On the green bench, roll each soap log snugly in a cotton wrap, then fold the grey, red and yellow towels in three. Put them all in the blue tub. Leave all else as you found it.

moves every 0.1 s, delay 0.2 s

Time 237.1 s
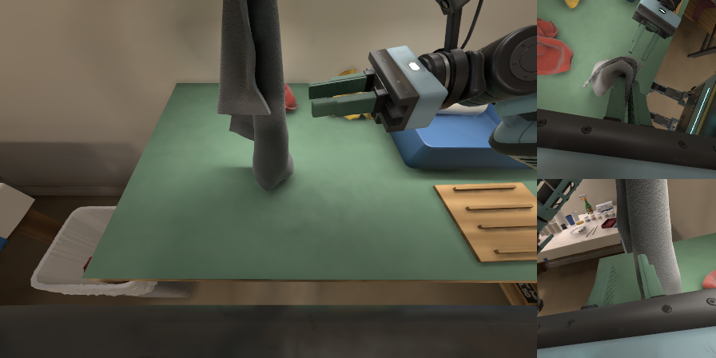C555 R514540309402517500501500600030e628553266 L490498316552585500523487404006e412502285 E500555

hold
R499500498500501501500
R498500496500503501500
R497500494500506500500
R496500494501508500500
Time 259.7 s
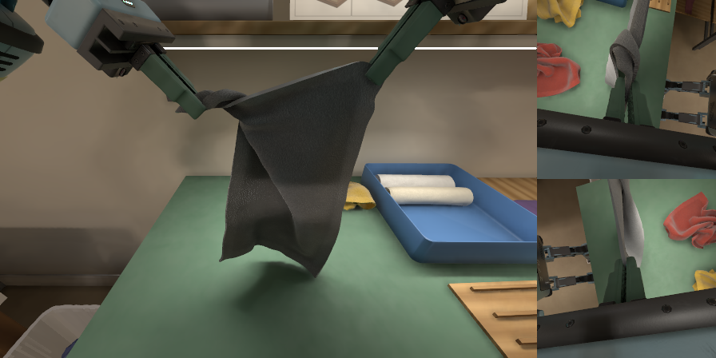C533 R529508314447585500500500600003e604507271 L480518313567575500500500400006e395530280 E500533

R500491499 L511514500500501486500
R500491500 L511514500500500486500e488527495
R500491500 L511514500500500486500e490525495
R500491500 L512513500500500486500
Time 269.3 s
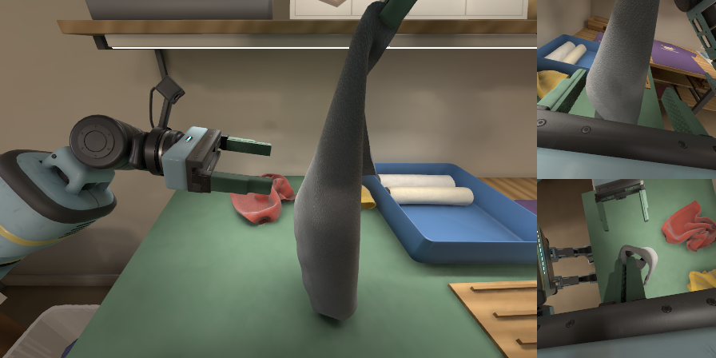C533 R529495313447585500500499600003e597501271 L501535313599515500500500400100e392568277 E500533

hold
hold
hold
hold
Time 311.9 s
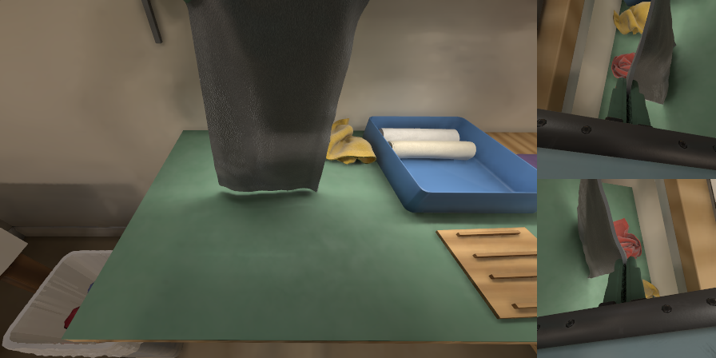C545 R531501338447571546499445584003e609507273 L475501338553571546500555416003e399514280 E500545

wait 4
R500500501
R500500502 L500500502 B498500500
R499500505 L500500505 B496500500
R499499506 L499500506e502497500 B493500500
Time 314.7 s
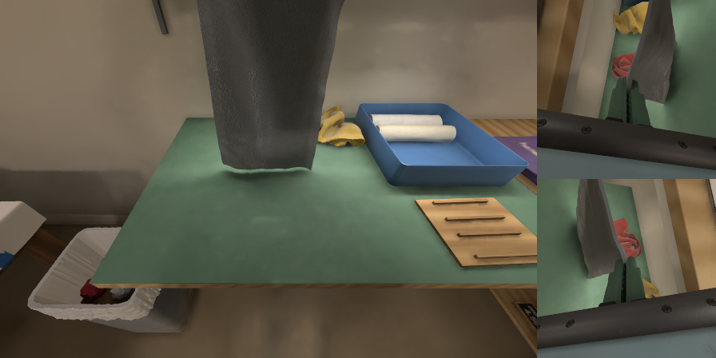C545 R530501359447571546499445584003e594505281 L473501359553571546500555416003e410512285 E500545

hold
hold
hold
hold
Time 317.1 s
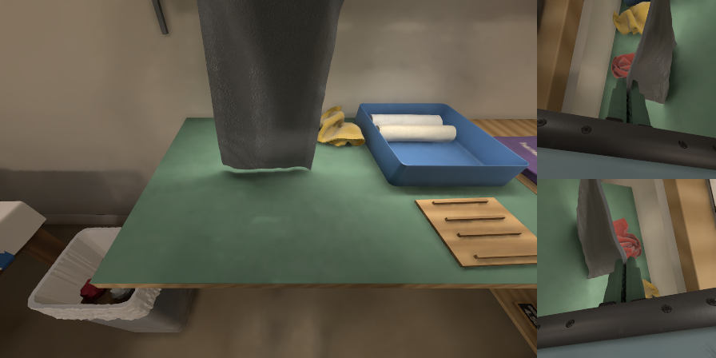C545 R529501359447571546500445584003e594505281 L473501359553571546500555416003e410512285 E500545

R500510490498500500500 L499510489498500500500
R500512488497500500500 L499512488497500500500
R500514486496500500500 L499514486496500500500
R501516485496500500500 L499515484496500500500
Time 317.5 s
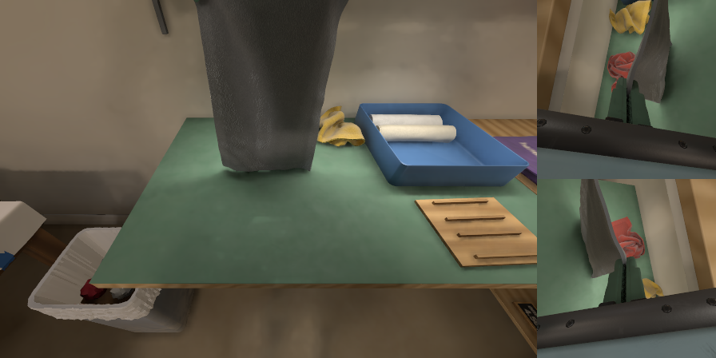C545 R529504355447572544500448585003e598508280 L473504355553572545500552415003e406515284 E500545

R500518482496500500500 L500517481496500500500
R500520480495500500500 L500519480495500500500
R500522479494500500500 L500520478494500500500
R500522479494500500500e514507494 L500522478493501500500
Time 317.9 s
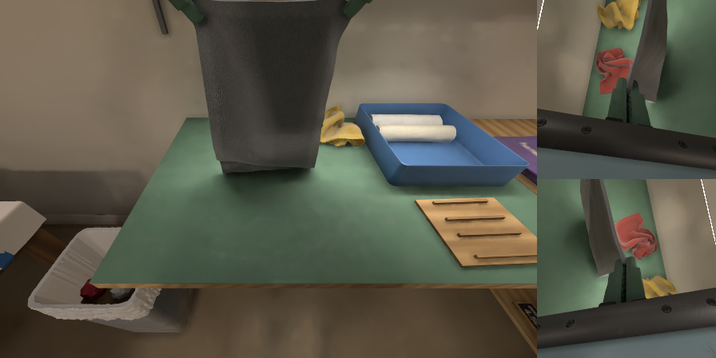C545 R529512348447575540500453588003e605512278 L473511348553575540501547412003e400519283 E500545

R500523478493499500500e514507493 L500522478493501500500e486510495
R500522478493499500500 L500522477493500500500e486509494
R500523478493500500500 L500521477493500500500e487509494
R500523477493500500500 L500523478493500500500
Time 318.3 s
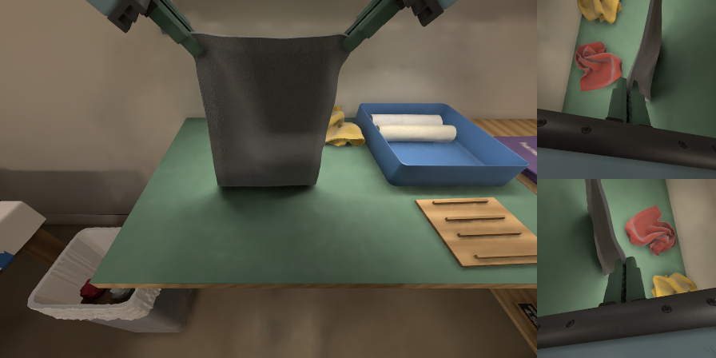C545 R529521339447578533499461592003e611515275 L473521338553578533500539408003e394524281 E500545

R500523478493500500500 L500523478493500500500
R500522478493500500500 L500521477494501500500
R500522478493500500500 L499522477494501500500
R500522478493500500500 L500522478493500500500
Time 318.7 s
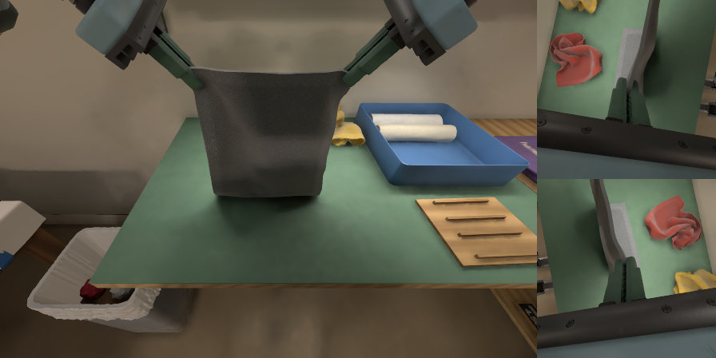C545 R530531329447581525500470595003e616519273 L473530328553581525501530404003e389529279 E500545

R500523478493500500500e509506494 L500522478492500500500
R500523478493500500500e509507494 L500522478493500500500
R500523477493499500500e508509495 L500522478493500500500
R500522478493499500500e508507494 L500522477493500500500
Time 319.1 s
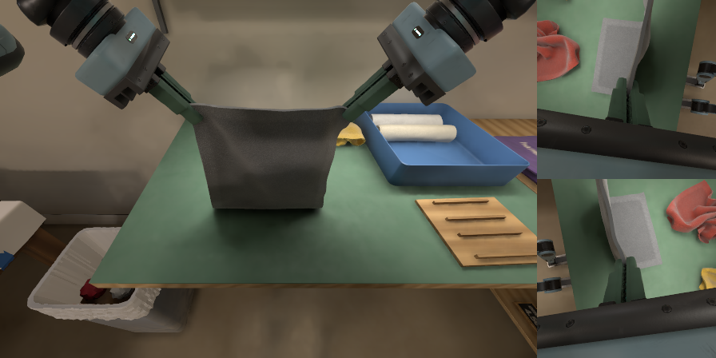C545 R530541319447583518500479598003e620524271 L473541319553583517501520402003e385534276 E500545

R500522478493500500500e508508494 L500522477493500500500
R500522478493500500500e507509495 L500522478493501500500
R500522479493500500500 L500521479493501500500
R500520480493500500500 L500520480494500500500
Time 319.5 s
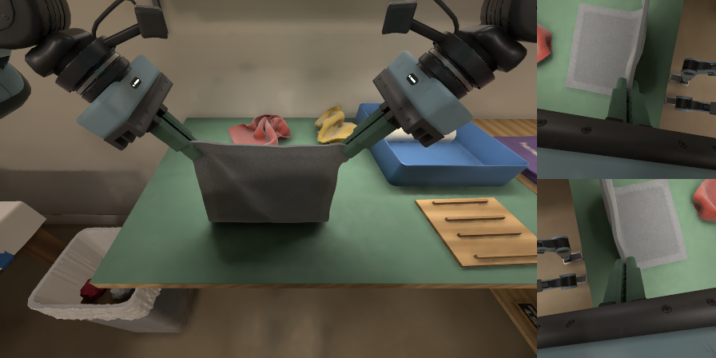C545 R530551309447584509500489599003e624527268 L473550309553585509501510401003e381538273 E500545

R500519481494500500500 L500518481494500500500
R500517483494500500500 L500516483495500499500
R500515486495500500500 L500515485495500500500
R500513487496499500500 L500513487496500500500
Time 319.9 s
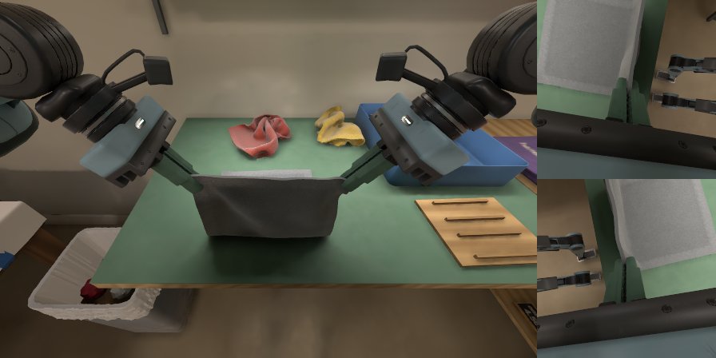C545 R530560301447585501500498600003e626531266 L473559300553585501500501400003e378543271 E500545

R500511489496500500500 L500511489497500500500
R500508492497500500500 L500508492497500500500
R500505495498500500500 L500505496
hold
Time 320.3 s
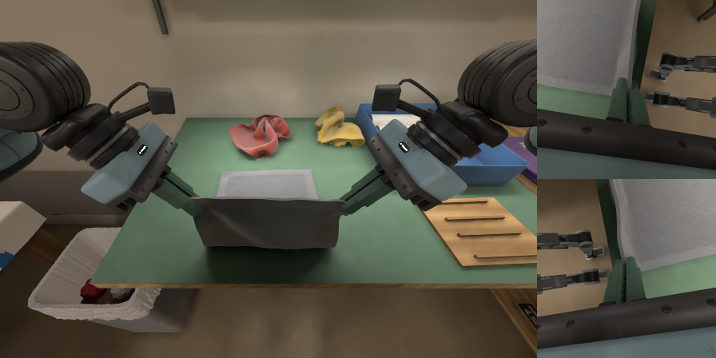C545 R530565295447585496500504600003e628533265 L473564295553585497501496400003e377545269 E500545

hold
hold
hold
hold
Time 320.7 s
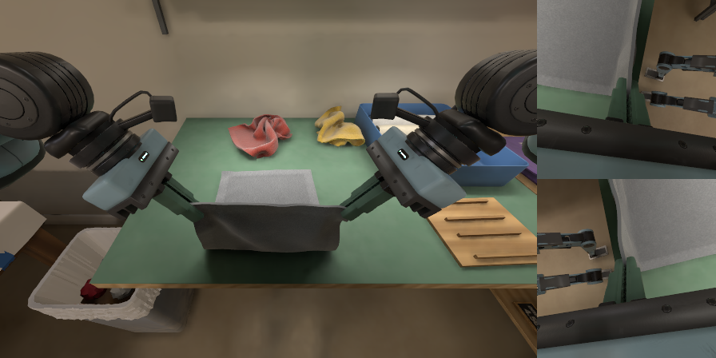C545 R530566295447585495500505600003e628534265 L473565294553585496501495400003e377545269 E500545

hold
hold
R500502503498500500500 L500502501498500500500
R500505505496499500500 L500504503496500500500
R500508507494499500500 L500507506494499500500
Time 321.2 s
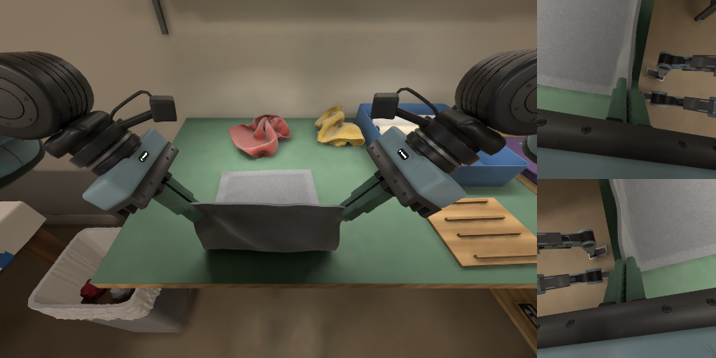C545 R530566295447585495500506600003e627534265 L473565295553585495501494400003e377545270 E500545

R500509509493500500500 L500509507493499500500
R500511510492499500500e493502509 L499511508492499500500e503503503
R499513511492499500500 L499513509492499500500
R499514512491499499500 L499514510491499500500
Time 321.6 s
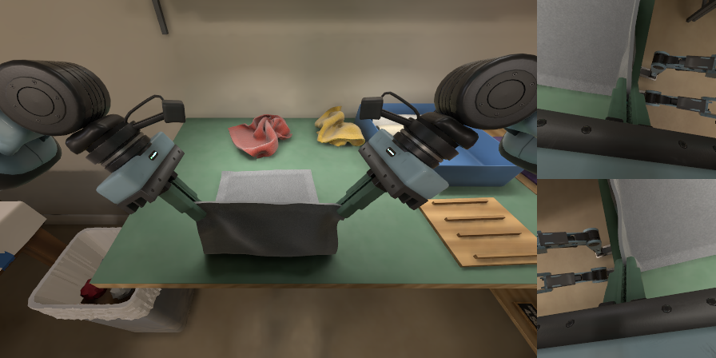C545 R529570299447584485498516599003e625536269 L473569298553584487502484401003e378547271 E500545

R500515512490499499500 L500516510491499500500
R500516513490499500500 L500517510491499500500
R500517513491499500500 L500517510491499499500
R500519513491499500500 L499518510490499499500
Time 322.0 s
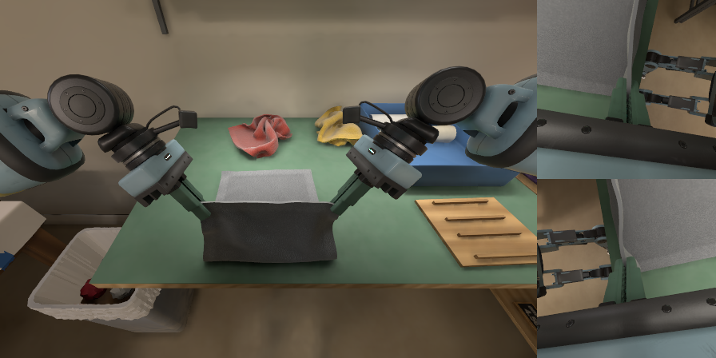C545 R529576304448581473497530595003e620539273 L473576302553581477503471404003e381551273 E500545

R499520513491499500500 L499520511490499500500
R500521513491499499500 L499521511491498500500
R500521513491499499500 L500522511492499500500
R499521512492500500500e485510510 L499522511492499500500
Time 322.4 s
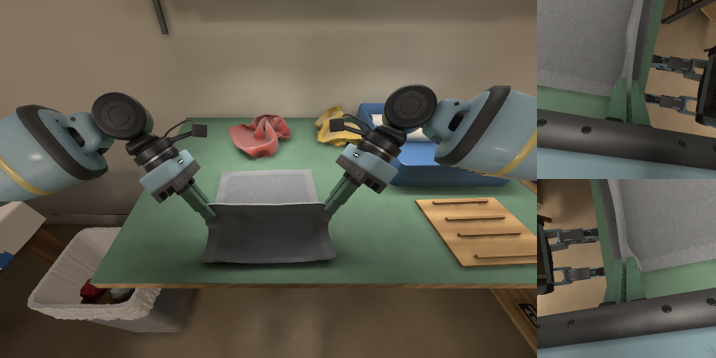C545 R529585310449577461495543590003e614545279 L472584307555577466504457410003e385556275 E500545

R499521511493500500500e485509510 L500522510492499500500
R500519510494499499500e486510508 L500519509493499500500
R500517509494499499500e486508508 L500517507494499500500
R500512507495500500500e489506506 L499513506496499500500
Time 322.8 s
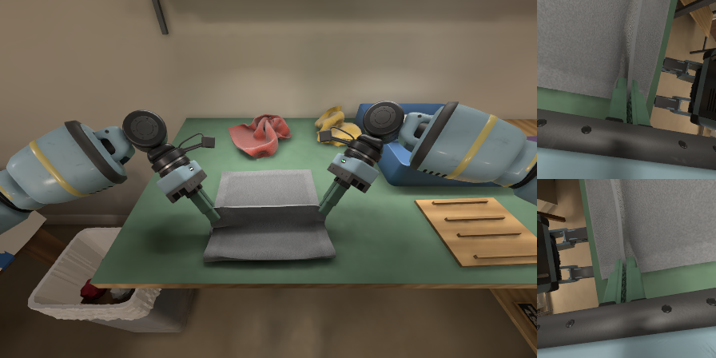C545 R529594315450572452495553585003e607549283 L472593311555572458505447416003e390561278 E500545

R500510505496500500500 L499511504497500500500
L500506502
R500503501
hold
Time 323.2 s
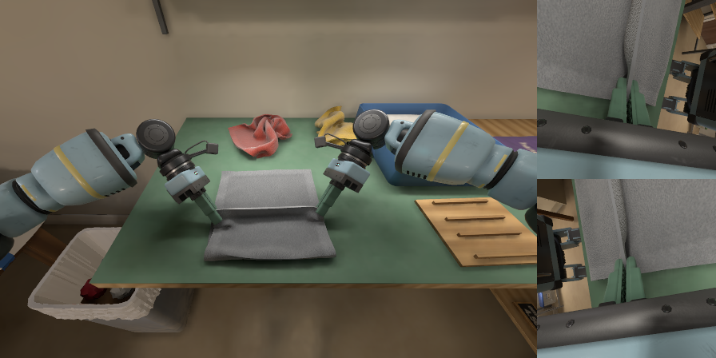C545 R529598317450569448495558582003e604552285 L472598313556570455505443418003e392563279 E500545

hold
R500498498500500500510 L500499499500500500510
R501496497500500500517 L500497498500500500517
R501495496 L500495496
R500496496500500500509 L500496496500500500508
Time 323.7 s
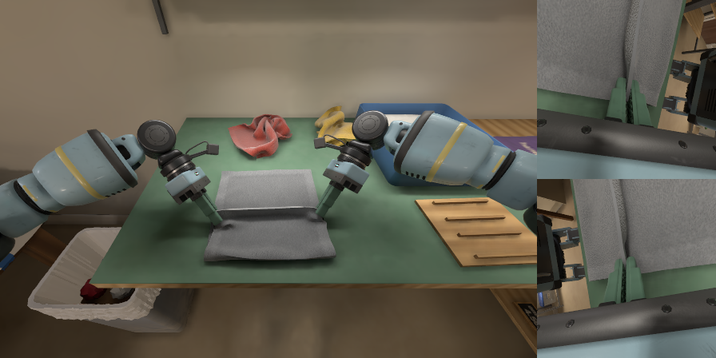C545 R529598317450570448495557582012e604551285 L472597313556570455505443418019e392563279 E500545

R500497497 L501497496
R500498497 L500497497
L500498498e497495499
R501499499
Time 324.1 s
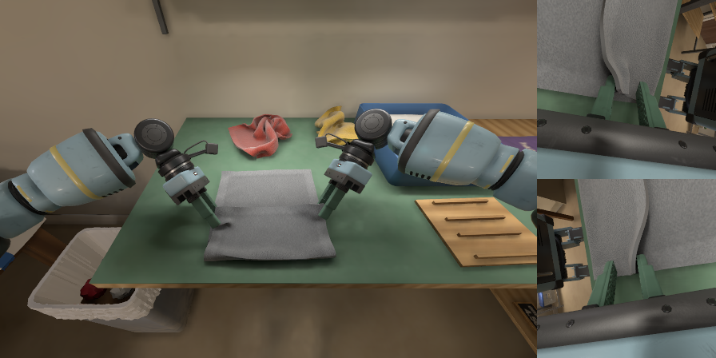C545 R529596315450570448495557582028e606551284 L472596311556570455505443418028e391562278 E500545

R504498503 L497499503
R506497506 L494498507
R508496509 L491496510
R509495512 L490495512
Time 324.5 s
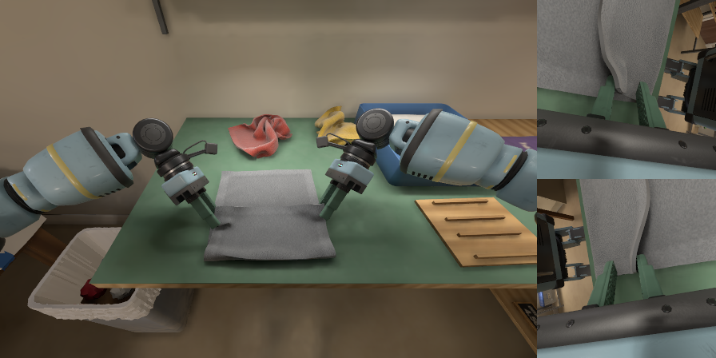C545 R530596316450570448495557582028e606550284 L471595312556570455505443418028e390561278 E500545

R509492515502499499500 L491492515502500501500
R508490517504499498503 L492490517504501503503
R507487518506498497500 L493487519505502504500
R506485519507498496503 L495485520507503504503
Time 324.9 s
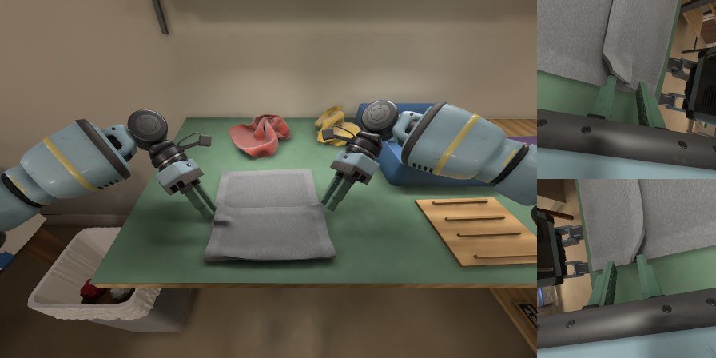C545 R534593321451571449495556583028e604548285 L467592317555571456506444417028e392558280 E500545

R504486521508498496500e489483506 L496487520508504505500
R503489521509498495500 L496490521508503506500
R502495520508498495500 L498495521507502506500
R501500520508498495500 L499500520507502506500
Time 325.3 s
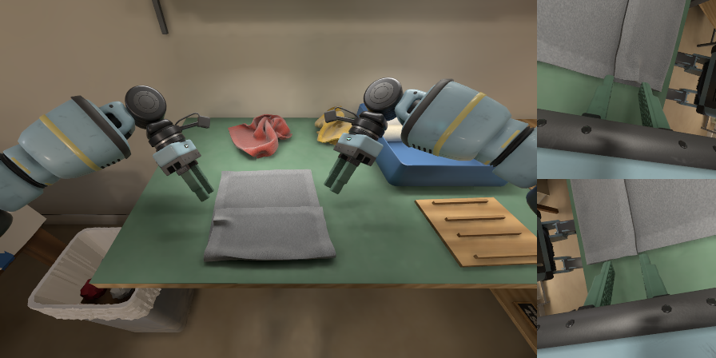C545 R536587330457579456495546588034e599542288 L465586326548579461505454412034e397553284 E500545

R500502521508499494500 L500502520508502506500
R498502520508499494503 L500501520508502506503
R497502519508498494500 L501502519508502507500
R497502519509498494500 L502502519508501507500
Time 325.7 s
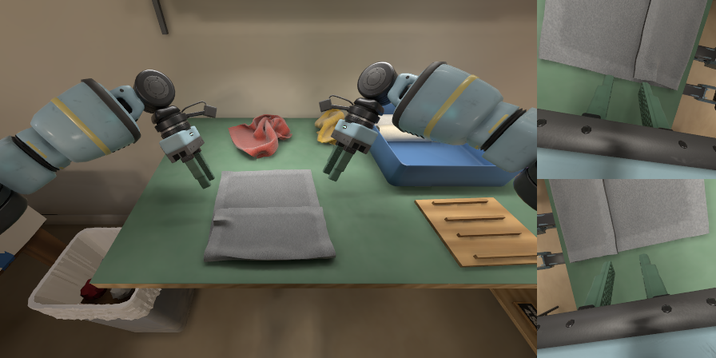C545 R536587339464587465496536593034e592540291 L464586335540587469506464407035e403549288 E500545

R496502519509499495500 L503503519507501506500e513491505
R494502518508499495500 L503503519507501506500e514489506
R493503518508499494500 L504503519508502507500e515492505
R492503518508499494503 L505504518508502506503
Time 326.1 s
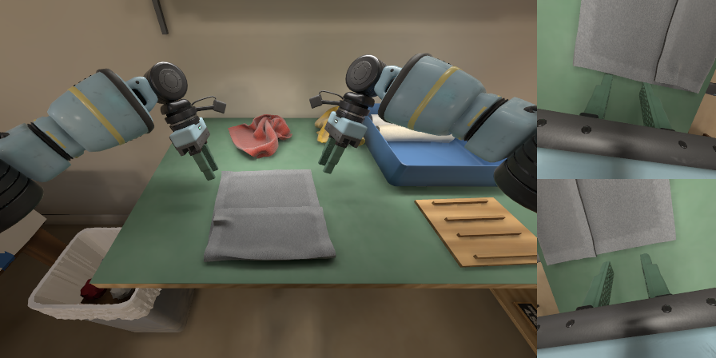C545 R535588347472593476496524597037e586538293 L465587343530593478507475403037e409545291 E500545

R492503516508499495500 L506504516507501506500
R491504514507498495500 L506505514506501506500
R491504513506498496500 L507504513506501505500
R492503511505499497500 L505504512505501504500
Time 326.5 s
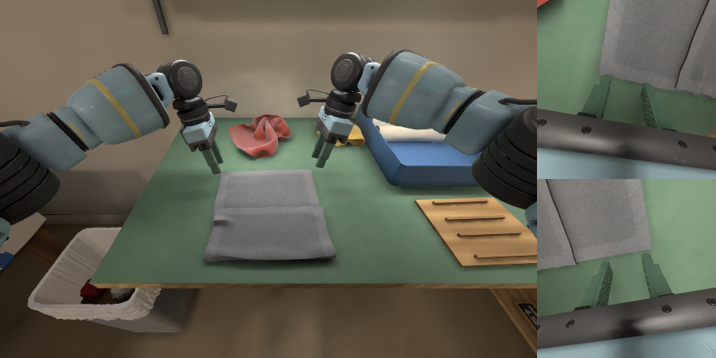C545 R531589354480597486496513599040e578537294 L468589351521597488507486401040e416544293 E500545

R493503508505500497500 L504504509504501503500
R494503506504500497500 L505503506504501502500
L503502504
R499500502 L501500502501500501500
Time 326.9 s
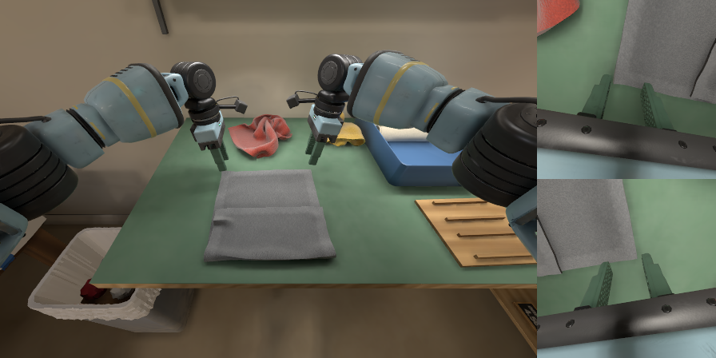C545 R528591359486599493495506600040e573536295 L470591355515599494506493400040e420543294 E500545

L500500500
hold
R499501499
R499504499e500497500 L500504500
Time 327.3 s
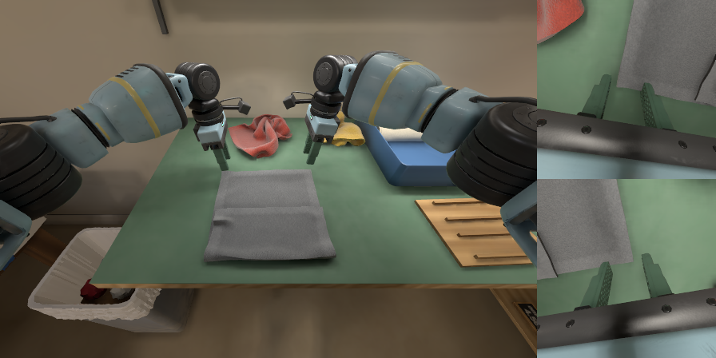C545 R527591360487599494495505600040e572536295 L470591356514599496506495400040e421543294 E500545

R500508500500500499500e499501500 L500507500500500501500
R500511500500501498500e498503500 L500510500499500502500
R499514499500502498500 L500512500499500502500
R499513500500501498500 L500512501500500502500
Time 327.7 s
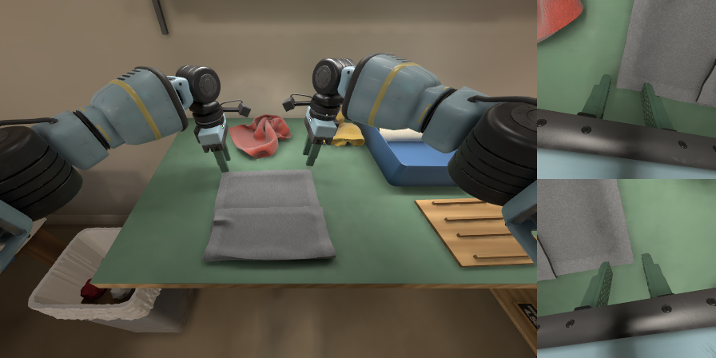C545 R527593359488599494495505600040e572537295 L470593356513599496506495400040e422544294 E500545

R499514499500501498500 L500513500500500502500
R499511500500501498500 L501511500500500502500
R500509500 L501508500
R500505500500501499500 L500504500
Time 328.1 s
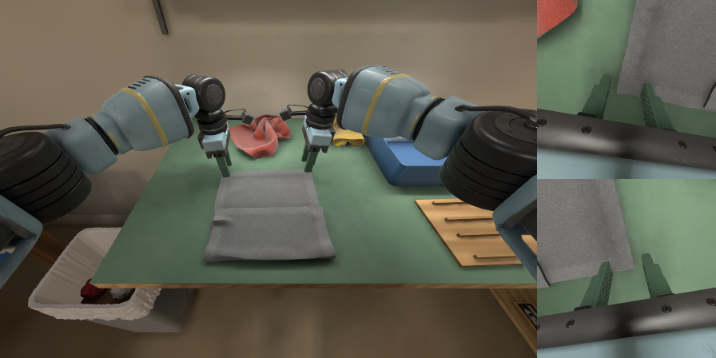C545 R527599359490599494497505600040e571540295 L470598356510599495506494400040e423547294 E500545

hold
R500500500
hold
hold
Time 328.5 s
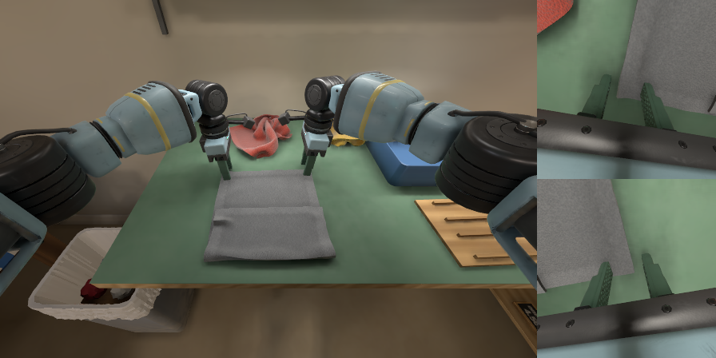C545 R527601359492599494498506600040e570540296 L470600356509599495506495400040e424547294 E500545

R500501500 L500501500
R500502500 L500502500
R500503500 L500503500
R500503500 L501503500
R499502500 L501503500
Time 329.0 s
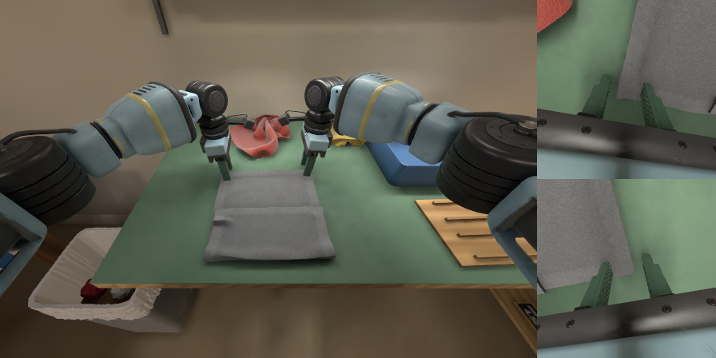C545 R527602359492599494498506600040e570541296 L470601356509599495506495400040e423547294 E500545

R499502500 L500503500
R500503500 L500503500
R500503500
R500503500
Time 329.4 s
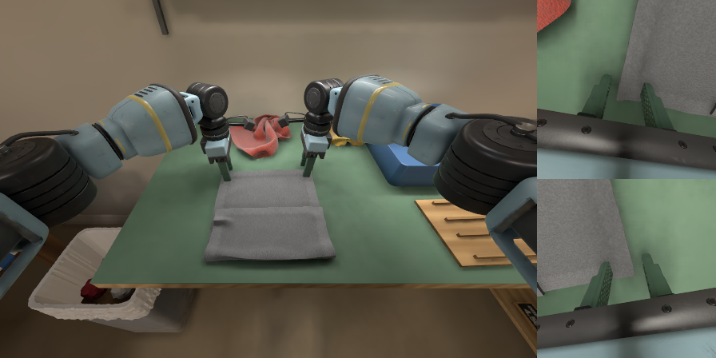C545 R526603359492599494498505600040e570541296 L471601356509599495506495400040e424548294 E500545

R500503500500500500496 L501503500500500500495
R500503499 L501503499
R500503498500500500496 L500502499500500500496
R500503498 L500503498
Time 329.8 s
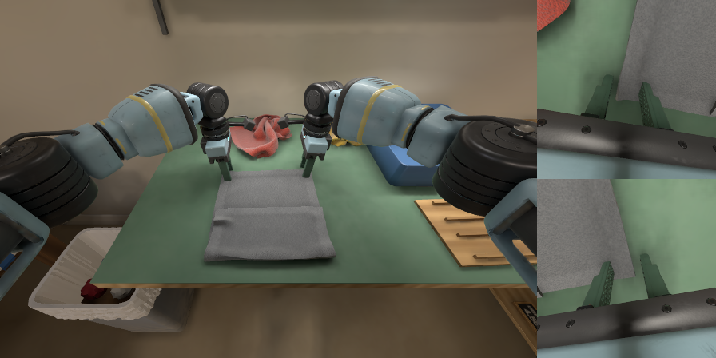C545 R527604359491599495498505600036e570542296 L471601356509599495506494400035e424548295 E500545

R500503498500500500496 L500503498501500500496
R500503497
R500503498500500500496 L500503498500500500496
R500503497
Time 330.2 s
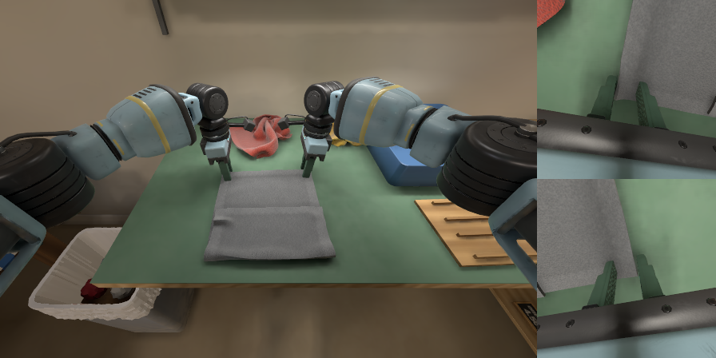C545 R527603358492600495498505600028e572541296 L471601355509599496506495400028e423548294 E500545

R500503498500500500496 L500503498500500500496
R500503497 L500502497
R500503497500500500495 L500503498500500500496
L500503497
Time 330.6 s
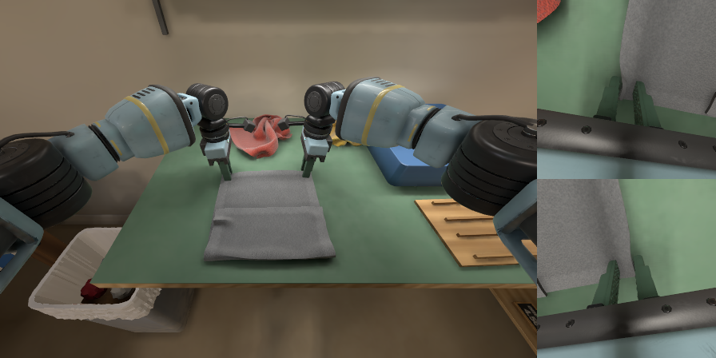C545 R526603357492600495498505600021e573541295 L471601354509599496506495400019e421548294 E500545

R500503497499500500492 L500503497500500500496
R500503495499500500492 L500503495
R500504495 L500503495500500500497
R499503496500500500495
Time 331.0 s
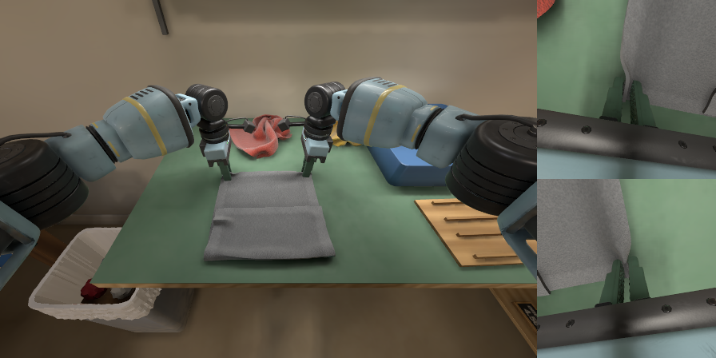C545 R527603356491600495498505600008e575541295 L471601353509600496506495400011e420548294 E500545

L499503498499500500497
hold
R500502499 L499503500
R500502499
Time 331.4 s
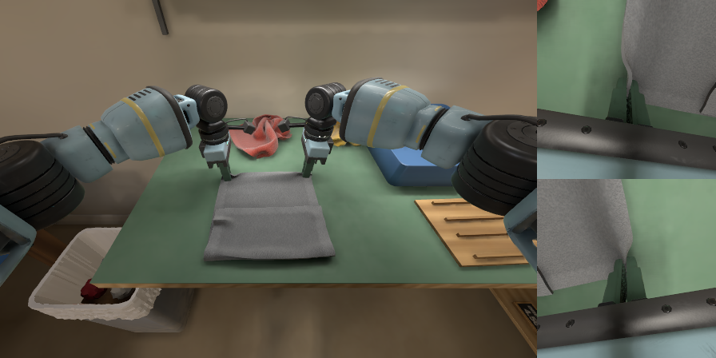C545 R526603355491600495498505600004e576541295 L471601352509599495506495400003e419548294 E500545

hold
L499503500500500500505
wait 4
R500499498 L499499498
R500494497499499500500 L499495497
R500490496499498501500 L499491495
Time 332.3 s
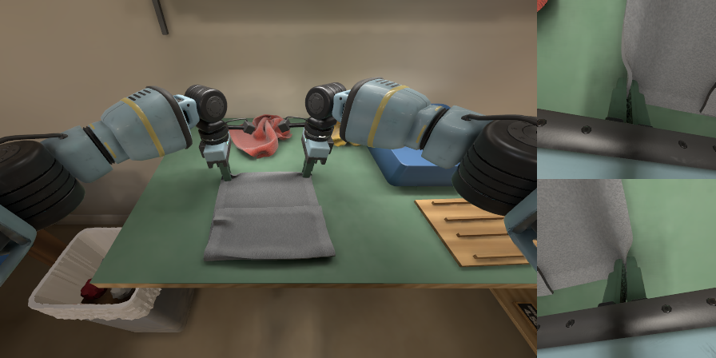C545 R527603354491600495498505600004e576540295 L471601352509599495505495400003e419548293 E500545

R500487494 L499487494500500499500
R501485493500499501500 L500486492
R501484492501499501500 L500485491501500499500
R501483490502499502500 L500483489502501499500
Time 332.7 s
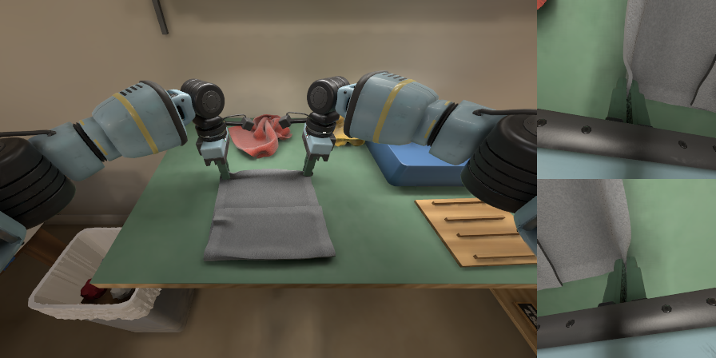C545 R527598352490599494496505600004e579538294 L471596349510599496506495400003e416547293 E500545

R501482487503499502500 L499482488503500499500
R501482485503500502500 L500483485504500498500
R501483484504500502500e520487493 L500484484504500498500
R501485482505500501500 L500485482505500499500
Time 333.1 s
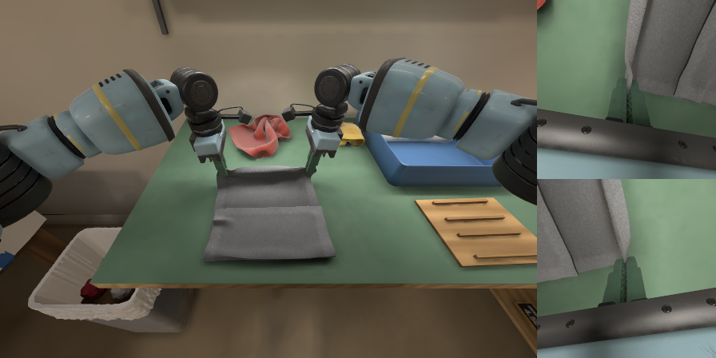C545 R527590347488599498495501600004e588534292 L471589344512599500505500400003e409544291 E500545

R501487480506500501500 L500487480506500500500e481492492
R501490480507500501500 L501489480507500500500
R501491479508500501500 L501491479507500500500
R500492479508500500500 L500492479508500500500
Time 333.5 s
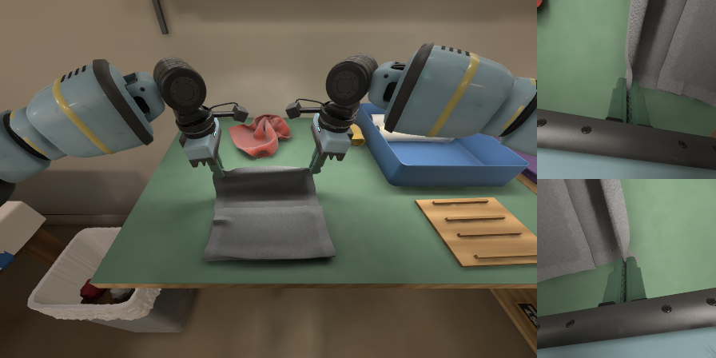C545 R527584338486599508495492600004e597529288 L471582335513599510505509401003e401541287 E500545

R500494479508500500500 L500494478508500500500
R501497479508500500500e517493489 L500497479508500501500
R501500479508500501500e515495490 L501500480508501501500
R501503480509500501500e513497491 L501504480509501500500
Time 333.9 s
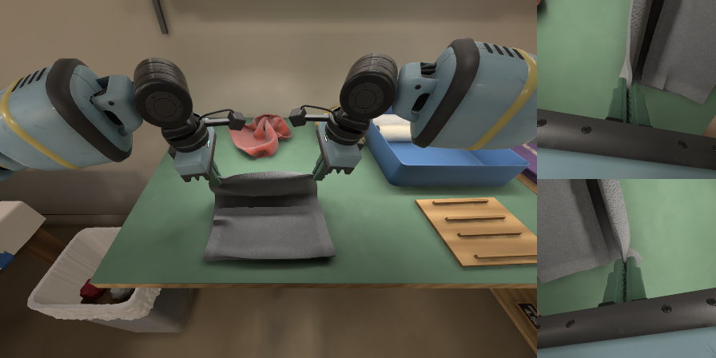C545 R528581329485597520495479598004e605526283 L471580326513597522505521402003e395540284 E500545

R501507480509500500500 L500507480509500500500
R500509481509500500500 L500508481509500501500
R501510482509500500500 L501509482509500501500
R501511483509500500500 L501511482508500500500
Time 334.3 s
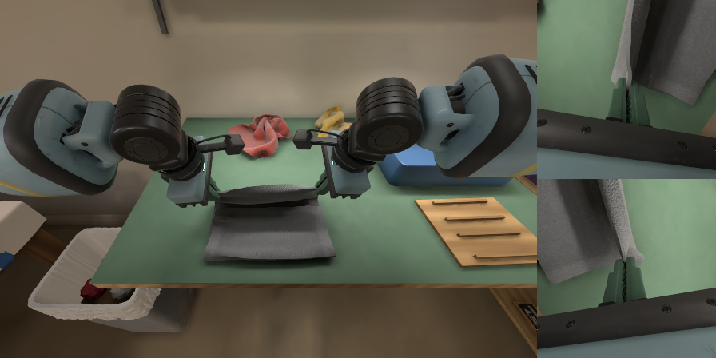C545 R528584320484593533496466594004e610526280 L471583317512593535504535406003e390541281 E500545

R501512483509500500500 L500513483508500500500
R500513484508500500500 L500513484508500501500
R500514485507500500500 L500514485507500501500e498506499
R501514487507500500500 L500514487507500500500e499506499
